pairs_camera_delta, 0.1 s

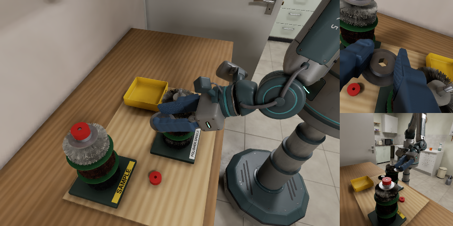R -14 -5 480, -85 12 52, 28 -72 63, 34. Camera 1443, 1 -67 -74

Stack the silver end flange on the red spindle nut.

position x=-9 y=+47 z=+19 rotation rx=-0.4 ry=+0.6 rz=+0.7 grip=-8
